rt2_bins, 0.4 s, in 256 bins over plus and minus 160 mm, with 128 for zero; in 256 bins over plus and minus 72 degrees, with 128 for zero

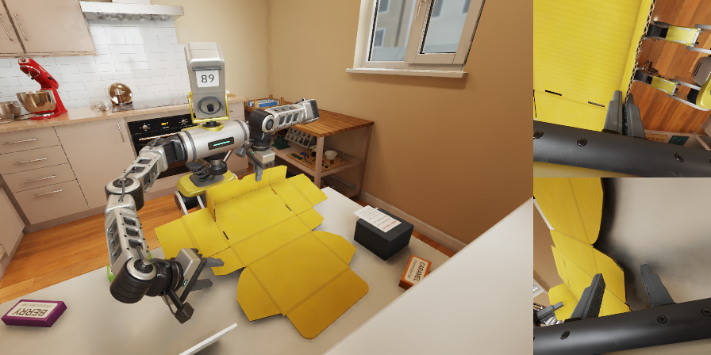R 540 -277 819, -19 76 -63, -3 -64 -77, 50. L 357 2 931, -20 1 -98, -98 5 20, 3. Base. Camera 978 -420 1309, -71 53 -45, 61 79 -3

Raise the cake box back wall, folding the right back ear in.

0 130 143 128 128 128 128 139 128 128 128 128 128 128 255 128 128 128
